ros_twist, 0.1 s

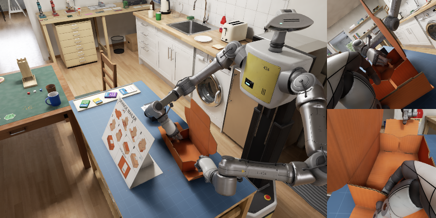R 516 -125 30, -55 7 -83, 19 98 -5, 0, tips 19 43 121, 20 57 122, 7 49 68, -10 46 57. L 584 190 98, -4 -41 -91, 11 90 -42, 27, tips 15 -21 122, 17 -80 124, 7 -47 81, -11 -44 71. Base. Camera 1076 748 992, -37 -72 -59, -89 46 -1

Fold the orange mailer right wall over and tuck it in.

right_twist: {linear: {x: 0.000, y: 0.000, z: 0.000}, angular: {x: 0.00, y: 0.00, z: 0.00}}
right_gripper: {position: 0.000}
right_thumb: {thumb_x: 0.000, thumb_y: 0.000, thumb_z: 0.000}
right_index: {index_x: 0.000, index_y: 0.000, index_z: 0.000}
right_middle: {middle_x: 0.000, middle_y: 0.000, middle_z: 0.000}
right_ring: {ring_x: 0.000, ring_y: 0.000, ring_z: 0.000}
left_twist: {linear: {x: -0.022, y: -0.176, z: 0.131}, angular: {x: 0.00, y: 0.00, z: 0.00}}
left_gripper: {position: 0.026}
left_thumb: {thumb_x: 0.000, thumb_y: 0.000, thumb_z: 0.000}
left_index: {index_x: 0.000, index_y: 0.000, index_z: 0.000}
left_middle: {middle_x: 0.000, middle_y: 0.000, middle_z: 0.000}
left_ring: {ring_x: 0.000, ring_y: 0.000, ring_z: 0.000}
cmd_vel: {linear: {x: 0.000, y: 0.000}, angular: {z: 0.00}}
